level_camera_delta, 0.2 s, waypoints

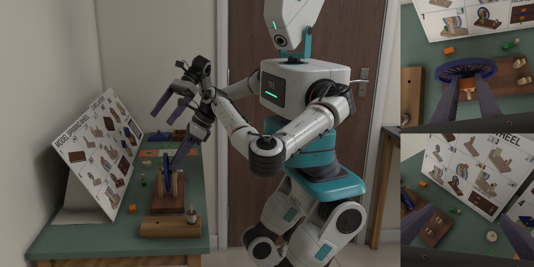R -154 361 1325, -60 71 -38, -54 0 84, 128. L -95 460 1090, -53 85 -1, -3 0 100, 30. Base. Camera 1354, -1 31 95, 100 2 0

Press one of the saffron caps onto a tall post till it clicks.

R500500500 L500498500500500501470 B500500500
